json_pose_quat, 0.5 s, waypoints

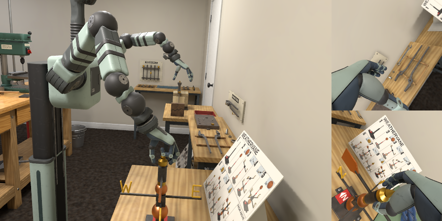R 473 -447 245, -2 0 -100, 98 17 -2, 38, tips 13 14 104, 20 65 105, 5 64 105, -8 34 56. L 541 332 414, -1 0 -100, -98 17 1, 81, tips 13 10 103, 18 -89 104, 3 -89 105, -11 -90 102. Base. Camera 496 -1206 582, -3 97 -23, 100 4 5
{"right": {"position": [0.473, -0.447, 0.245], "rotation": [0.010, -0.643, -0.766, 0.005], "gripper": 0.038, "thumb": [0.013, 0.014, 0.104], "index": [0.020, 0.065, 0.105], "middle": [0.005, 0.064, 0.105], "ring": [-0.008, 0.034, 0.056]}, "left": {"position": [0.541, 0.332, 0.414], "rotation": [0.001, 0.643, -0.766, -0.003], "gripper": 0.081, "thumb": [0.013, 0.010, 0.103], "index": [0.018, -0.089, 0.104], "middle": [0.003, -0.089, 0.105], "ring": [-0.011, -0.090, 0.102]}, "base": [0.000, 0.000, 0.000]}

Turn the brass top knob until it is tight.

{"right": {"position": [0.476, -0.446, 0.246], "rotation": [0.006, -0.190, -0.982, -0.001], "gripper": 0.037, "thumb": [0.013, 0.015, 0.104], "index": [0.020, 0.064, 0.105], "middle": [0.005, 0.063, 0.105], "ring": [-0.008, 0.034, 0.055]}, "left": {"position": [0.542, 0.332, 0.414], "rotation": [0.001, 0.643, -0.766, -0.004]}, "base": [0.000, 0.000, -0.001]}
